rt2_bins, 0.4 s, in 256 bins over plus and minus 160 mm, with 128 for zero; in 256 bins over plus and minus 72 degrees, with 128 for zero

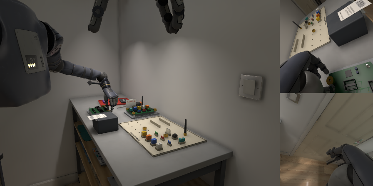R 400 -270 454, 0 0 -100, 100 0 0, 96, tips 15 -12 123, 21 106 124, 4 106 125, -13 107 122, -28 104 102. L 270 612 52, -1 0 -100, -62 78 1, 15, tips 15 -26 124, 16 -68 125, 7 -43 73, -10 -40 63, -21 -38 57. Base. Camera 390 -574 414, 6 97 -21, 100 -6 0

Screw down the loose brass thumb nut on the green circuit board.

0 128 128 128 128 128 128 0 128 128 128 128 128 128 128 128 128 128 128 128 128 128 128 128 129 129 128 128 206 214 128 128 128 128 128 128 127 127 129 128 127 130 128 128 129 128 128 128
